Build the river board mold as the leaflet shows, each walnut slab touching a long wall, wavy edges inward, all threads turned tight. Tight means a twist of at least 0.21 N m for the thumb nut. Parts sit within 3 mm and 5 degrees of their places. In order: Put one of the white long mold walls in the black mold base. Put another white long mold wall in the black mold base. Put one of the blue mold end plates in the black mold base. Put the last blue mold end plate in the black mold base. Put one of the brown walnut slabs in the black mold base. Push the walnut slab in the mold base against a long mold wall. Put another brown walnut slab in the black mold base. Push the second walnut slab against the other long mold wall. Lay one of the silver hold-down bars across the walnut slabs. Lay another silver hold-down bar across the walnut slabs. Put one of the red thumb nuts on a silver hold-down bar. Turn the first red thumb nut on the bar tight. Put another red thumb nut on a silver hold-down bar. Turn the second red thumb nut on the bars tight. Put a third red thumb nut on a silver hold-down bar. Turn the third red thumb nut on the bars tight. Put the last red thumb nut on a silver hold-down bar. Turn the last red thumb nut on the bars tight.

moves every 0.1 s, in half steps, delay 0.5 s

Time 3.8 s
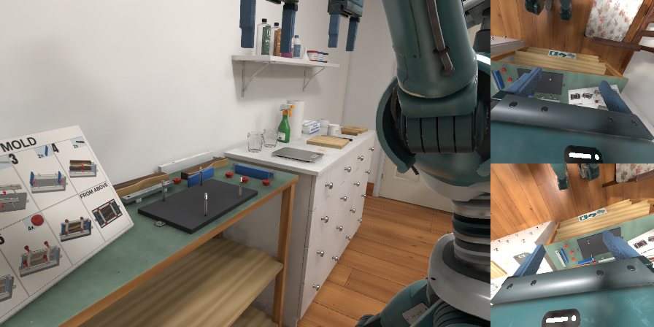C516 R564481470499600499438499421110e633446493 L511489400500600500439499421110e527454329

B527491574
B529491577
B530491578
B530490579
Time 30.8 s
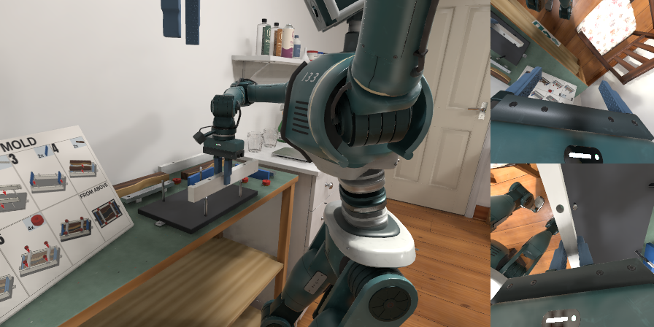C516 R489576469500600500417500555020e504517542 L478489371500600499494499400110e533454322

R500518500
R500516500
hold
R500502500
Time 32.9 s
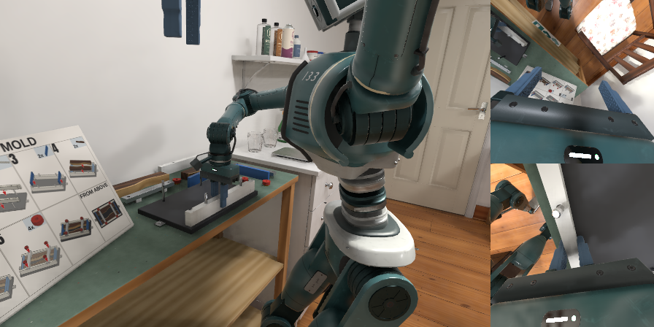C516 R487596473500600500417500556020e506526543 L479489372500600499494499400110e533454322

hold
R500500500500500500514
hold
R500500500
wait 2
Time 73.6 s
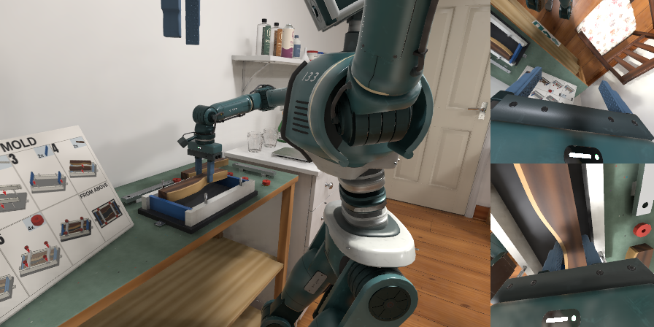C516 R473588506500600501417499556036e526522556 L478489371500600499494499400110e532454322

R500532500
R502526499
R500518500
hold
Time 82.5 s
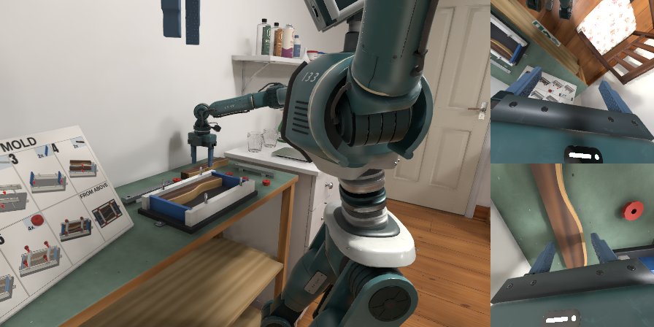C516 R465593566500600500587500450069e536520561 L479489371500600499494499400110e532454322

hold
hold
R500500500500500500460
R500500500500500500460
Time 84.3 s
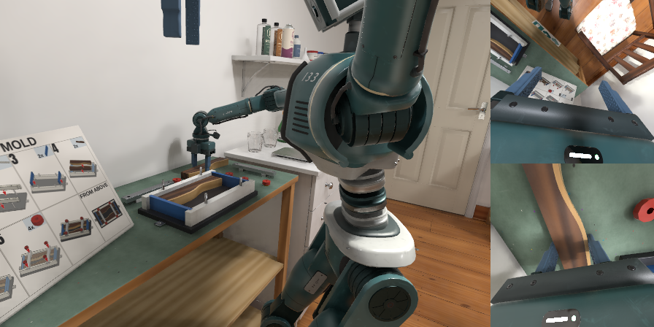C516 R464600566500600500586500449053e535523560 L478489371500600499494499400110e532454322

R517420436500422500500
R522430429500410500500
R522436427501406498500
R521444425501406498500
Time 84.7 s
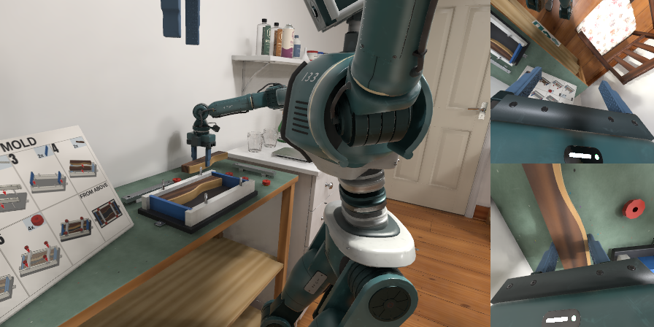C516 R464587564500600500590500457053e538519561 L478489372500600499494499400110e532454322

R521450425500406500500
R521460425500406500500
R521470425500408500500
R521480425498408499500
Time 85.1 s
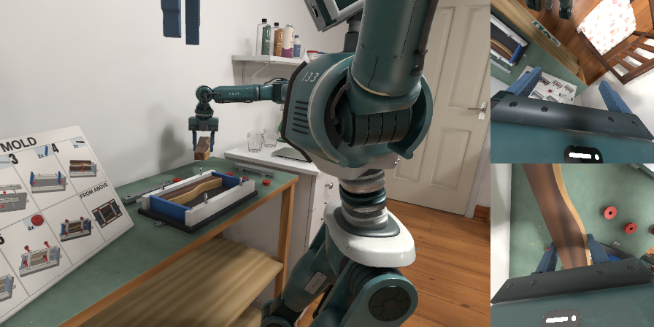C516 R468573551500600500599500512053e542516562 L478489371500600499494499400110e532454322

R523488425500406500500e484494497
R521500425500406500500
R521510425500408500500
R522518427498408499500
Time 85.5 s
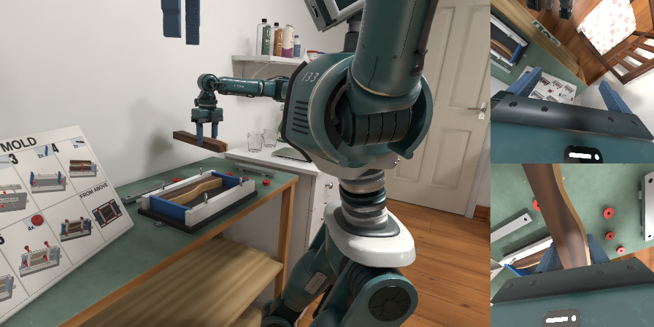C516 R473563534500600500566500575053e542514562 L479489371500600499494499400110e532454322

R522524427498408499500
R523534425499408502500
R520544429499414502500e462516486
R514560448498436499500e472518489
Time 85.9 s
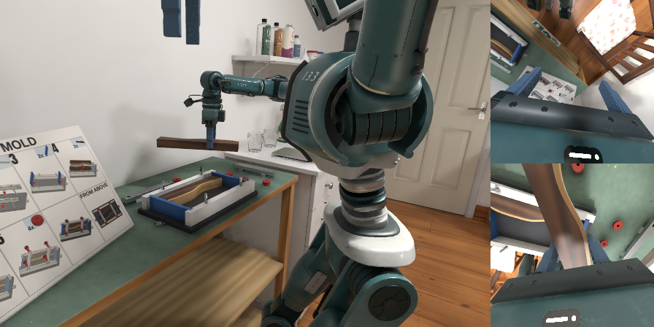C516 R479562516500600501491499600053e537515561 L478489371500600499494499400110e532454322

R509570469498462499500
R506562487498482501500
R501542496
R500520500
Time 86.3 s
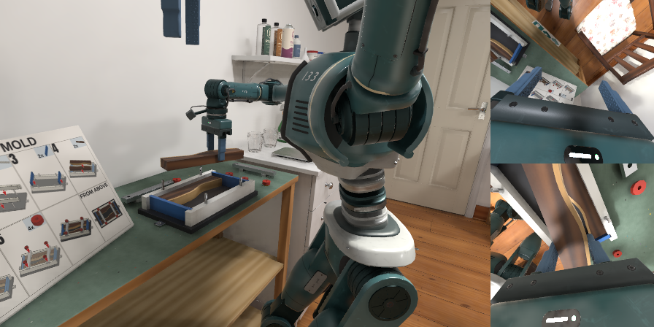C516 R483569502500600500435500576053e531517559 L478489371500600499494499400110e532454322

hold
hold
hold
hold
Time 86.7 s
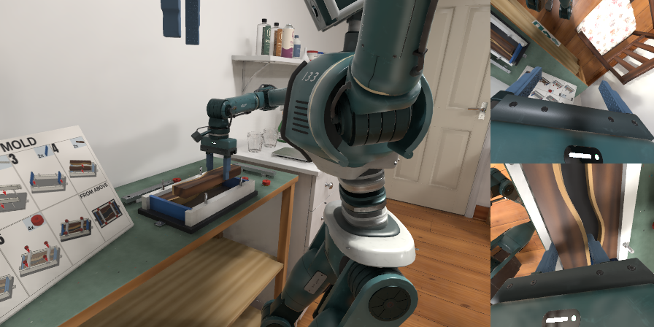C516 R485582496500600500417500556053e527522557 L478489372500600499494499400110e532454322

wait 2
R501498504501500498500
R502498507
R503502505503500497500
R502506501506500495500
R499508496505500497500
R497506495
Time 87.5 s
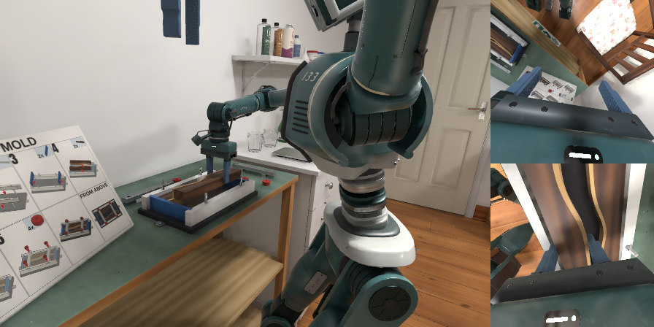C516 R485584496500600500417500556053e527523557 L478489371500600499494499400110e532454322

R497502497
R497500497
R499504498495500503500
R500510500493500504500
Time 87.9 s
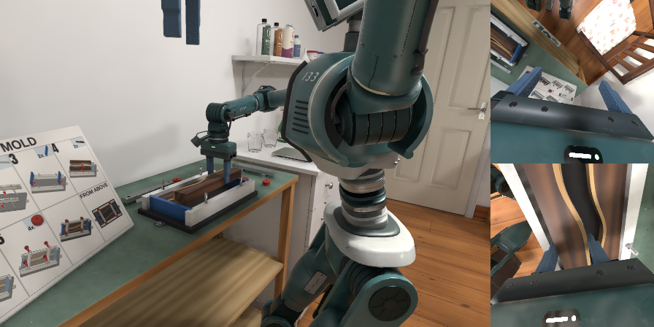C516 R485585497503600502417501556053e526523556 L479489371500600499494499400110e532454322

R502510501494500505500
R502506501497500503500
R500502500498500501500
hold
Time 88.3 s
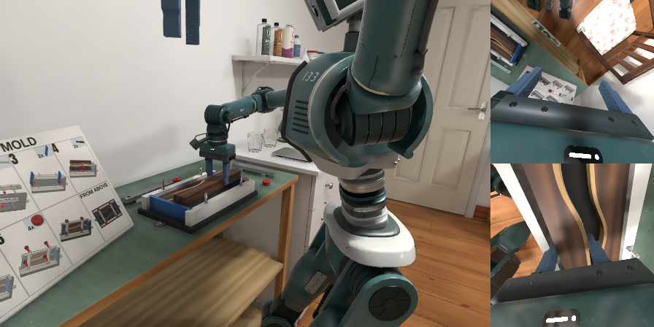C516 R484586496503600503417501556053e525524556 L478489371500600499494499400110e532454322

hold
R500508500
R500520500
R500530500
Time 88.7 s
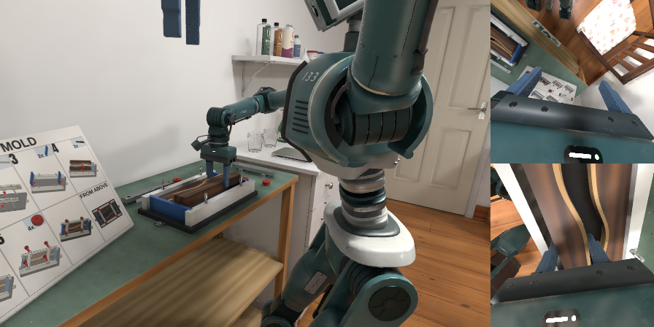C516 R485588496500600500417501556053e527524557 L478489372500600499494499400110e532454322

R500534500
R501528498
R501518498
R500508500
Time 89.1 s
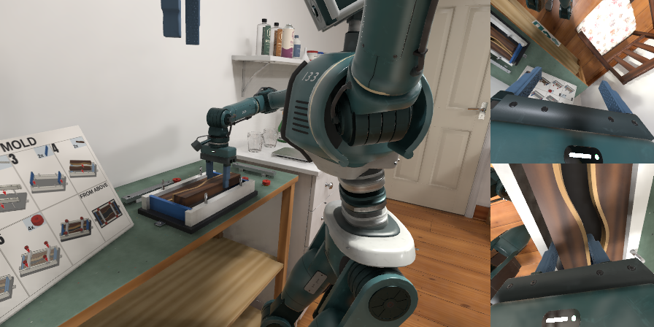C516 R485590496500600499417501556053e527525557 L478489371500600499494499400110e532454322

hold
hold
R500500500500500500500
hold
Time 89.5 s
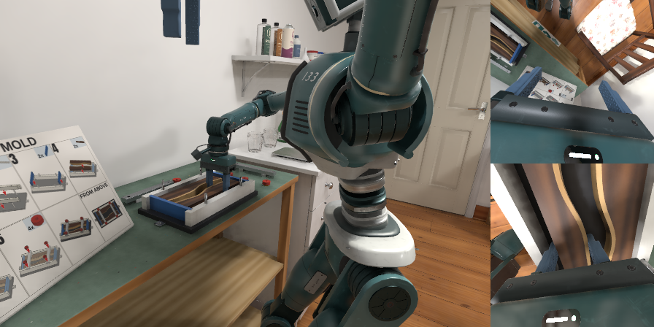C516 R485596496501600499417501556053e527527556 L478489371500600499494499400110e532454322

hold
hold
R500498500
hold
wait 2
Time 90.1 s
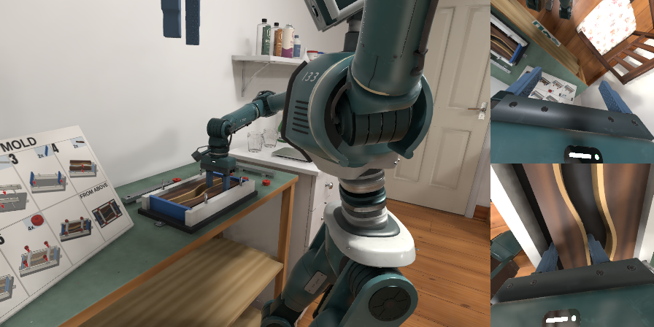C516 R485596496500600500417500556053e527528556 L478489371500600499494499400110e532454322

R500498500500500500510
R500500500500500500507
hold
R500492500
R500478500499500498504
R501462498
R500448494500500500516
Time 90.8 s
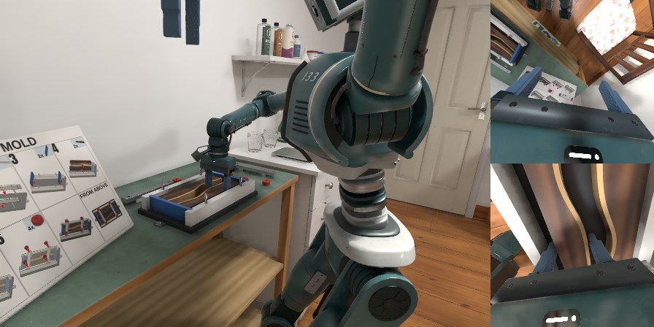C516 R485596496500600500417500556062e527527556 L478489371500600499494499400110e532454322

R499458483
R495482469500500500534
R493496462
R493500462
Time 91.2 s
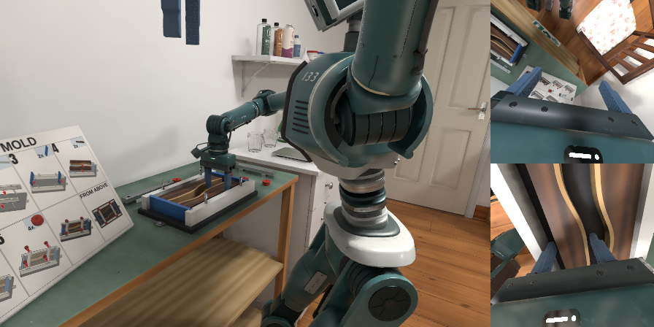C516 R485591496501600499417501556064e527526556 L478489371500600499494499400110e532454322

R494500465502500501500
R495500467
R496500478
R499500491
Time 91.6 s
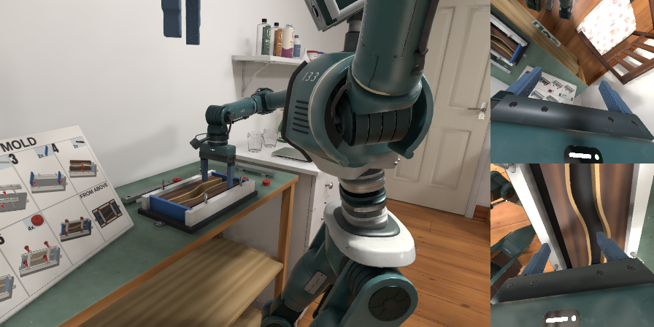C516 R484586490501600499417501556098e522526554 L478489371500600499494499400110e532454322

hold
R500500500
hold
R500512500
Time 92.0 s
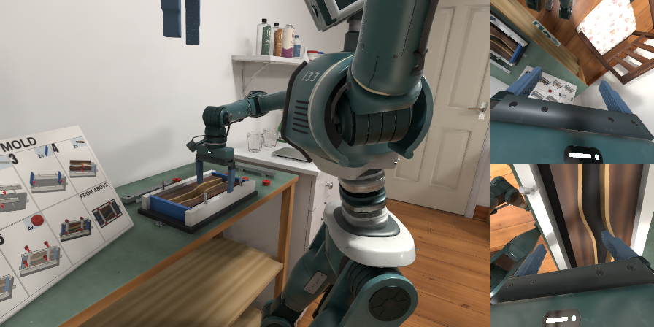C516 R483586483500600500417500556107e516528550 L478489371500600499494499400110e532454322

R500530500
R500540500
R500542500500500500475
R503530497
R508514494499500502460
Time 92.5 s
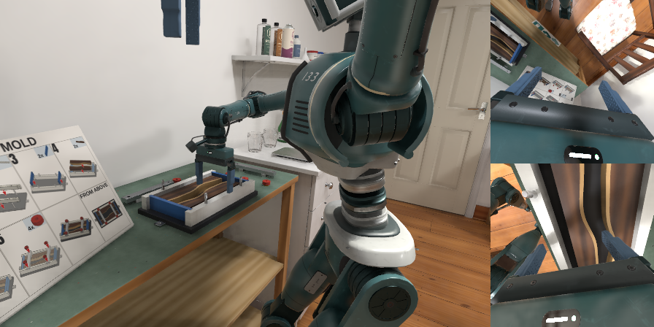C516 R483586483500600500417500556107e516528550 L478489371500600499494499400110e532454322

R511502493499500502461
R512500493
R507500496
R500500500
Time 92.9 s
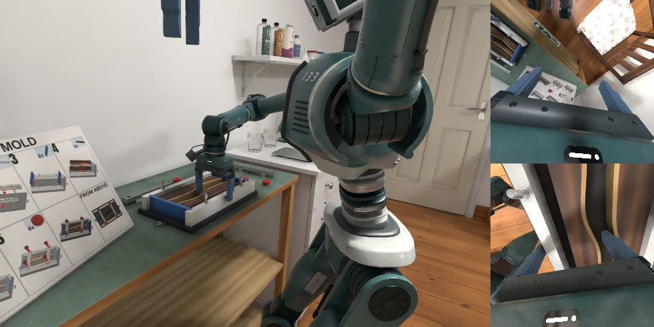C516 R482594483500600500417500556105e516531549 L478489371500600499494499400110e532454322

hold
hold
hold
hold
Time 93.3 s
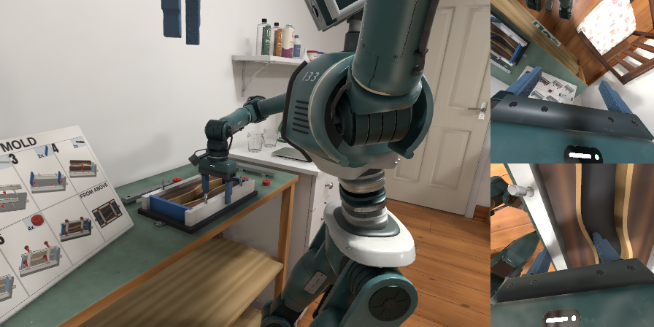C516 R485595481500600500417500556068e516533549 L479489371500600499494499400110e532454322

R500500500500500500513
hold
hold
R500500500
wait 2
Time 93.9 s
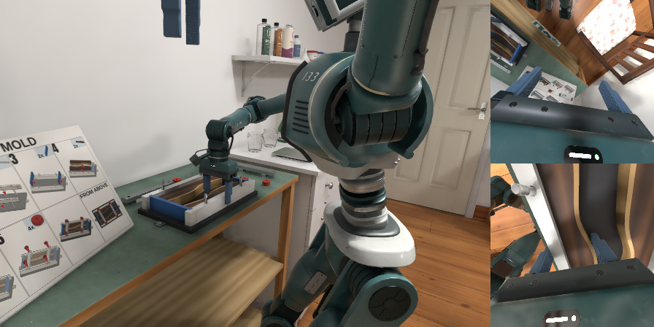C516 R485595481500600500417500556068e516533549 L479489371500600499494499400110e532454322

R500482500
R496458501
R480432502e487466502
R458420506500500500493
R422434509
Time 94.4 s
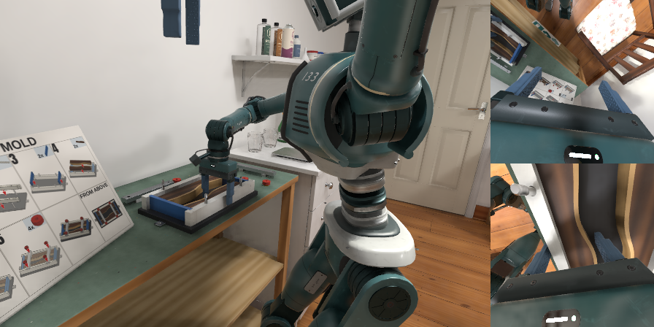C516 R485595481500600500417500556081e516533549 L479489371500600499494499400110e532454322

R392456511501500498493
R377468512
R374472514502500501493
R374480516
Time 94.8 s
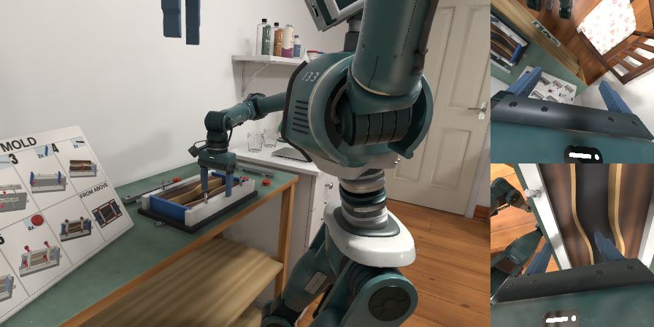C516 R482584482499600500417500556080e514527549 L479489371500600499494499400110e532454322

R373490518501498502489
R378514523
R391540527501500502488
R421572526
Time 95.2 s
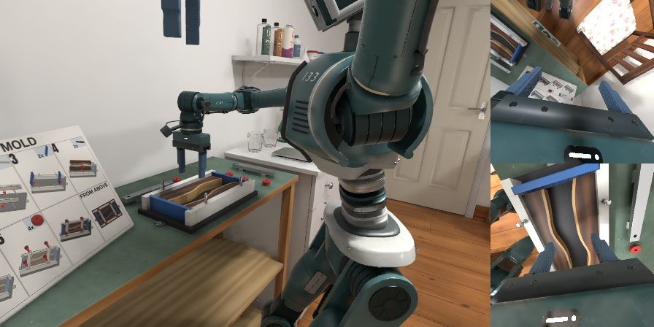C516 R458574484501600500417501556065e503523541 L478489371500600499494499400110e532454322

R451590523
R476580516
R491556508501498502500
R498530501
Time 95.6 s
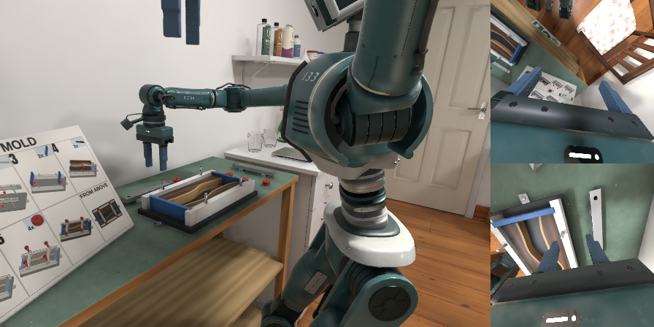C516 R432574488501600500417501556047e492523527 L478489371500600499494499400110e532454322

hold
hold
R501502502
hold
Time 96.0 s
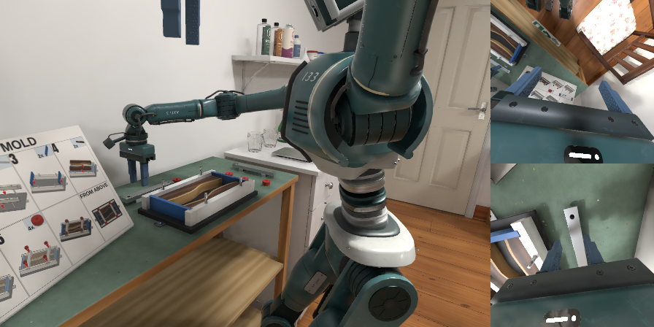C516 R422589492501600500417501556041e490528522 L478489371500600499494499400110e532454322

hold
hold
R505502512500502500500
R511504526
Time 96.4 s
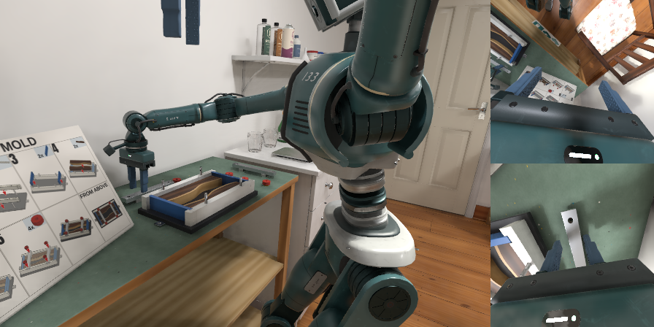C516 R422593492500600500417500555041e490530521 L478489371500600499494499400110e532454322

R512514529
R510524522498502499500
R505532512
R501534504
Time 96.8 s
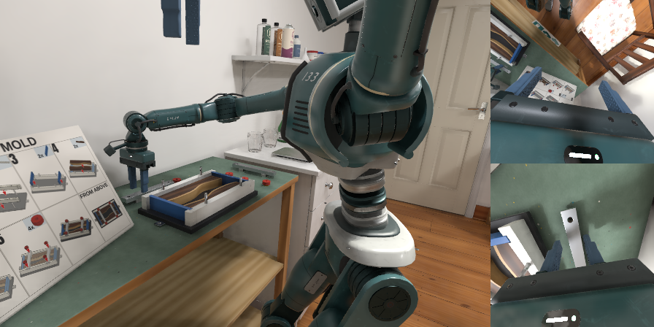C516 R422593492500600500417500555041e490530521 L478489371500600499494499400110e532454322

R501522498
R500506500
hold
hold
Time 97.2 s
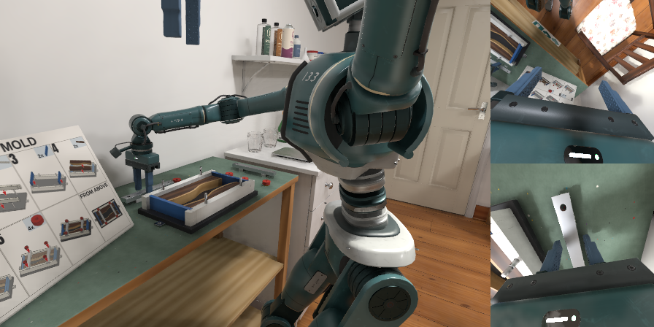C516 R424598498500600499418501557041e493532525 L479489371500600499494499400110e532454322

R500500500
hold
R500500500502500501460
hold
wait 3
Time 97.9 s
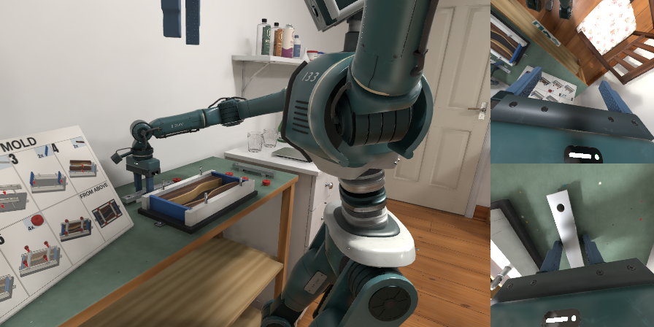C516 R424601498500600500418501557041e493533524 L478489371500600499494499400110e532454322

hold
R500484500
R500464500
R500434500
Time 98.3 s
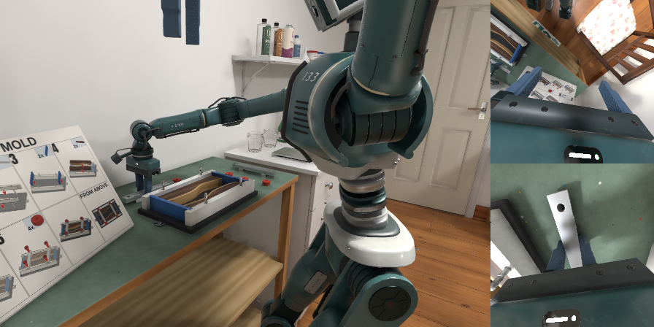C516 R424601498500600500418500557025e493533524 L478489371500600499494499400110e532454322

R505412497500496500500
R518398489500480500500
R538398478500462500500
R561416466501440498500
R581438456499422498500
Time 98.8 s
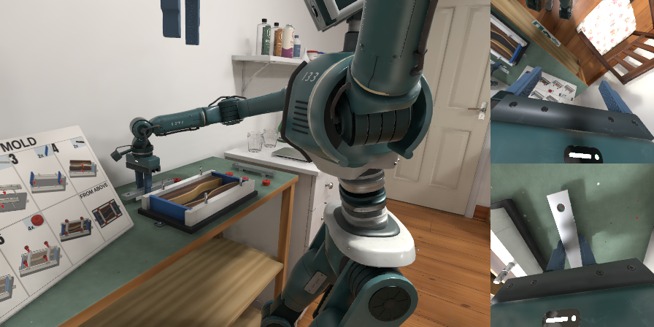C516 R424597498500600500418500557025e493531525 L478489371500600499494499400110e532454322

R591466449499412498500
R594490447501408498500
R594512447501408498500
R594526447499410498500
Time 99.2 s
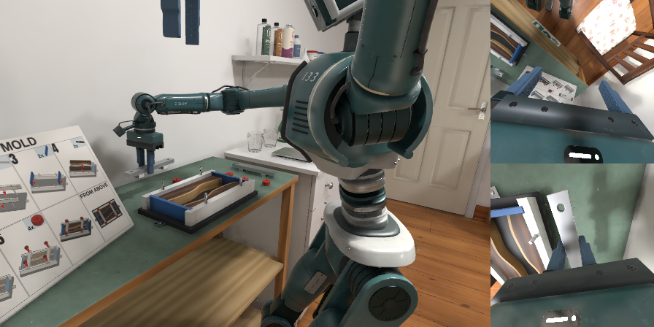C516 R430574494499600500408499538025e496521533 L478489371500600499494499400110e532454322

R586534451499418498500e508508507
R574536458501428498500
R553528470500448500500
R536520480498466499500
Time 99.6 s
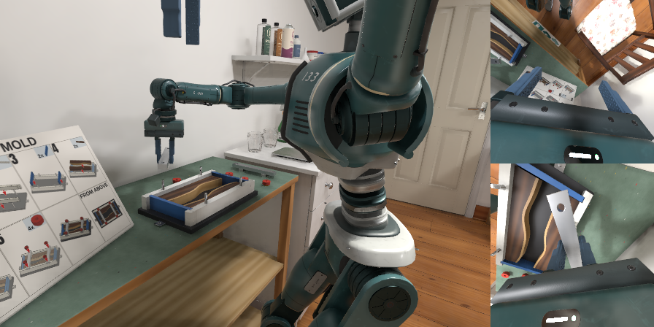C516 R447568485499600500402499481025e500520538 L479489371500600499494499400110e532454322

R517508491500484500500
R505502497500496500500
hold
hold
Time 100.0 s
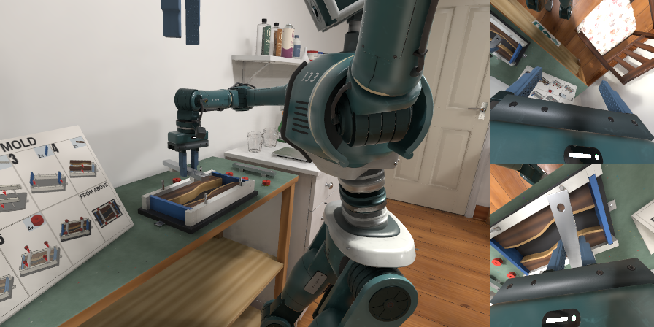C516 R466574475500600500431500427025e502522540 L479489371500600499494499400110e532454322

hold
hold
hold
R491506495
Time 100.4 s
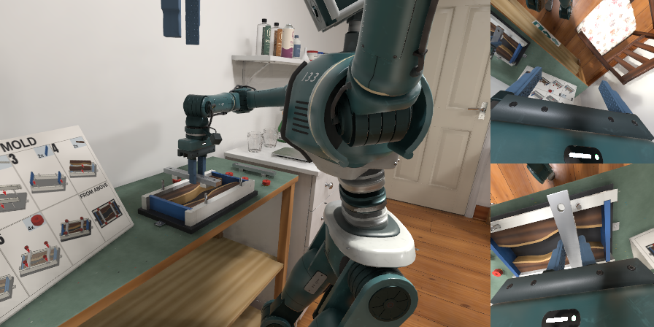C516 R471577472500600500443500418025e502524540 L478489371500600499494499400110e532454322

R483512488500498500500
R478516483
R478516483
R486518490500500500500
R493520496
R499520498
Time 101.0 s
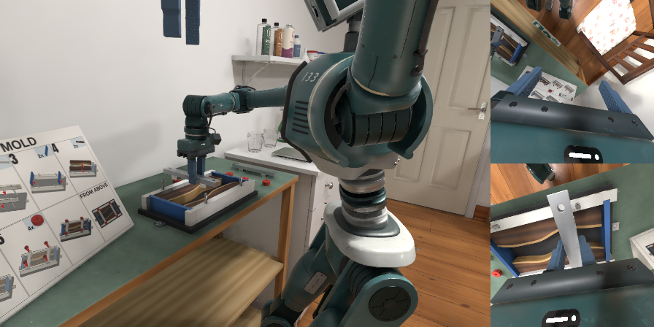C516 R469578472500600500443500418025e501524538 L479489372500600499494499400110e532454322

R500520500
R500518500
R500518500
hold
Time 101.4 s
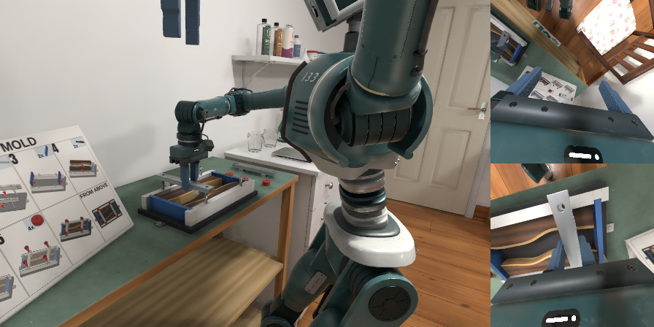C516 R466582469501600500444500417025e499526536 L478489371500600499494499400110e532454322

R500502500
hold
hold
R500510500
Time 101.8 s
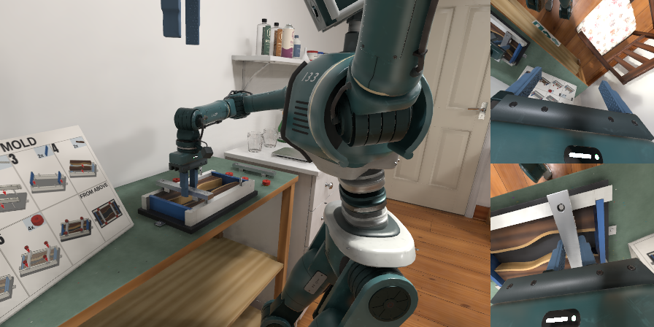C516 R465586469501600500444500417025e499528535 L478489371500600499494499400110e532454322

R500518500
R500512500
R500506500
hold
hold
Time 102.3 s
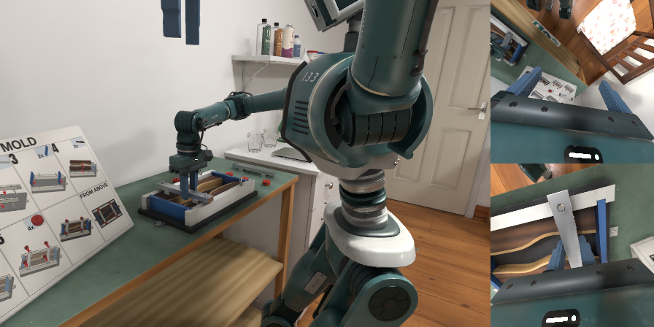C516 R465588469501600500444500417025e499529535 L478489371500600499494499400110e532454322

R500500500
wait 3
R500498500500500500500
hold
hold
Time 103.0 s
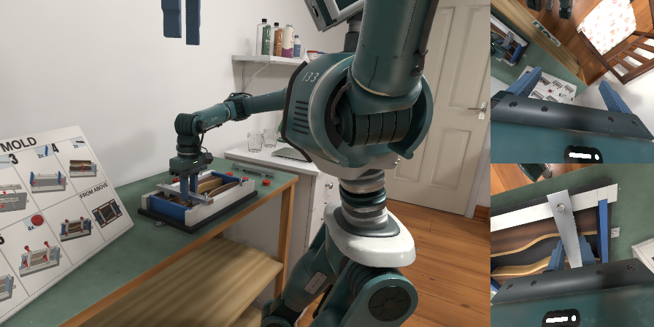C516 R465590469500600500444500417025e499529535 L479489371500600499494499400110e532455322

hold
R500500500500500500514
hold
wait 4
R500488500
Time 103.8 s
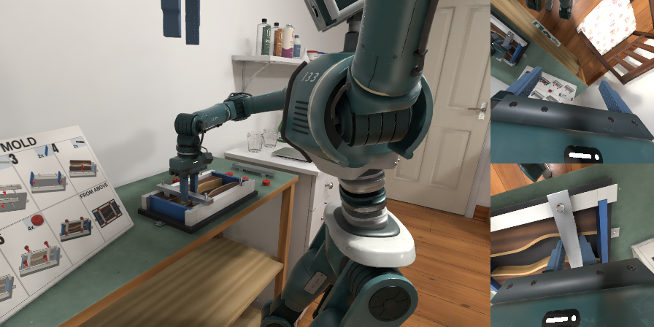C516 R465590469500600500444500417031e499529535 L478489371500600499494499400110e532454322

R499470502498502499500
R505442512498510499500
R512426529501522498500
R525434562502550499500
R536456593500574500500
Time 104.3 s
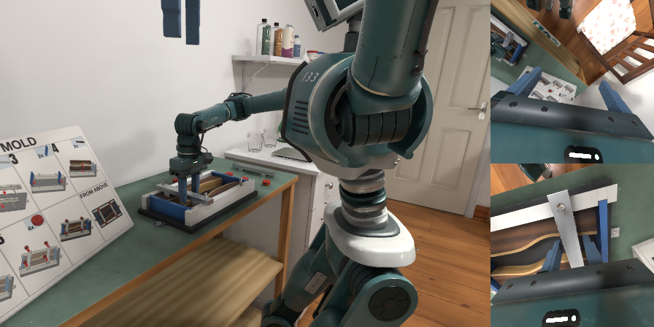C516 R465589469500600500444500417039e499529535 L478489371500600499494499400110e532454322

R542470607500586500500
R546476608501590498500
R546480608501590498500
R546484610501590498500
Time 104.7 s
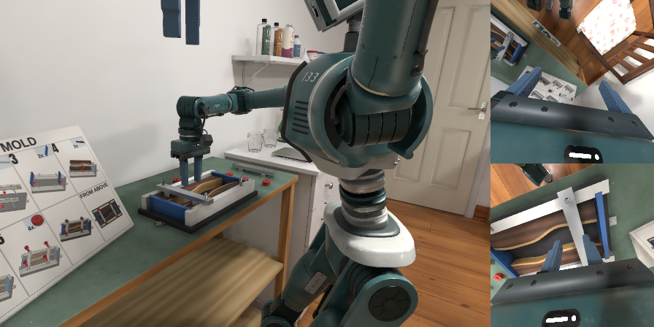C516 R468575476501600500428500431039e504523541 L478489371500600499494499400110e532454322

R545492612501592498500
R544502610501592498500
R544512610501590498500
R544520610502590499500
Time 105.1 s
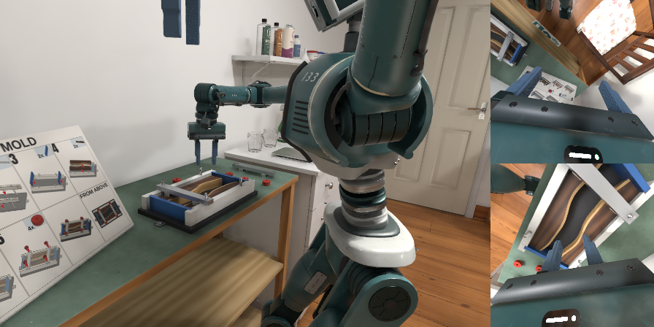C516 R478569500500600499400500491039e526518557 L478489371500600499494499400110e532455322

R544528608502588499500
R543536605501586498500
R542544603500584500500e565482493
R542550603502582501500e553488491
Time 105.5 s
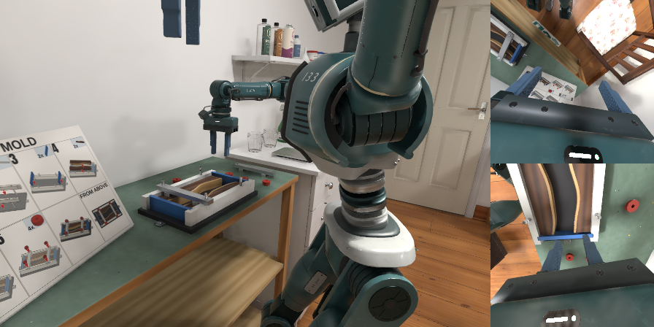C516 R486568521500600499413501550039e545514563 L479489371500600499494499400110e532455322

R540552600502582501500e536492492
R541552598501580498500
R537548591501574498500
R532542579502564501500
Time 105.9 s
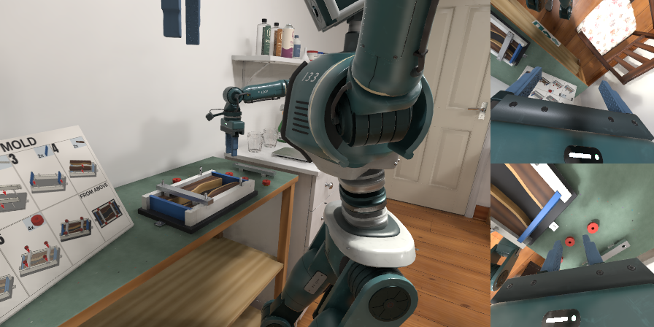C516 R497577548500600499472501596039e569508563 L479489371500600499494499400110e532455322

R524532558502548501500
R516520536502530501500
R507510517502514501500
R503502505
